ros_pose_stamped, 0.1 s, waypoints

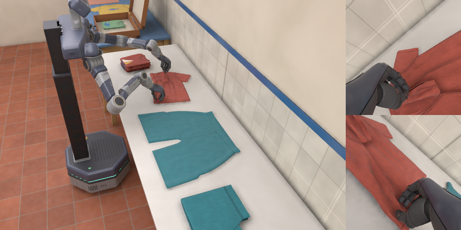R 480 -214 19, 3 1 -100, 100 0 3, 15, tips 15 32 124, 21 62 125, 4 61 125, -13 57 122, -28 59 110. L 614 37 74, -9 0 -100, -100 1 9, 0, tips 16 -45 121, 21 -54 124, 4 -56 124, -13 -52 122, -27 -54 109. Base. Camera -13 -1881 1226, 27 74 -62, 94 -33 1
right_pose: {position: {x: 0.4800, y: -0.2137, z: 0.0185}, orientation: {x: 0.708, y: 0.706, z: 0.012, w: 0.008}}
right_gripper: {position: 0.0149}
right_thumb: {thumb_x: 0.0152, thumb_y: 0.0318, thumb_z: 0.1243}
right_index: {index_x: 0.0211, index_y: 0.0625, index_z: 0.1250}
right_middle: {middle_x: 0.0044, middle_y: 0.0609, middle_z: 0.1253}
right_ring: {ring_x: -0.0125, ring_y: 0.0571, ring_z: 0.1218}
right_little: {little_x: -0.0276, little_y: 0.0592, little_z: 0.1096}
left_pose: {position: {x: 0.6145, y: 0.0374, z: 0.0740}, orientation: {x: 0.703, y: -0.710, z: -0.033, w: 0.031}}
left_gripper: {position: 0.0000}
left_thumb: {thumb_x: 0.0156, thumb_y: -0.0449, thumb_z: 0.1213}
left_index: {index_x: 0.0210, index_y: -0.0539, index_z: 0.1243}
left_middle: {middle_x: 0.0038, middle_y: -0.0561, middle_z: 0.1241}
left_ring: {ring_x: -0.0126, ring_y: -0.0521, ring_z: 0.1216}
left_little: {little_x: -0.0271, little_y: -0.0540, little_z: 0.1093}
base: {forward: 0.0000, left: 0.0000, turn_left: 0.000}

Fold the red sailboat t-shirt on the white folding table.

right_pose: {position: {x: 0.4799, y: -0.2137, z: 0.0183}, orientation: {x: 0.709, y: 0.706, z: 0.012, w: 0.008}}
right_gripper: {position: 0.0152}
right_thumb: {thumb_x: 0.0157, thumb_y: 0.0322, thumb_z: 0.1241}
right_index: {index_x: 0.0211, index_y: 0.0622, index_z: 0.1250}
right_middle: {middle_x: 0.0044, middle_y: 0.0605, middle_z: 0.1252}
right_ring: {ring_x: -0.0125, ring_y: 0.0570, ring_z: 0.1218}
right_little: {little_x: -0.0276, little_y: 0.0582, little_z: 0.1096}
left_pose: {position: {x: 0.6116, y: 0.0378, z: 0.0802}, orientation: {x: 0.703, y: -0.709, z: -0.035, w: 0.032}}
left_thumb: {thumb_x: 0.0168, thumb_y: -0.0496, thumb_z: 0.1195}
left_index: {index_x: 0.0204, index_y: -0.0497, index_z: 0.1229}
left_middle: {middle_x: 0.0040, middle_y: -0.0544, middle_z: 0.1233}
left_ring: {ring_x: -0.0126, ring_y: -0.0529, ring_z: 0.1215}
left_little: {little_x: -0.0279, little_y: -0.0553, little_z: 0.1093}
base: {forward: 0.0003, left: 0.0002, turn_left: 0.000}
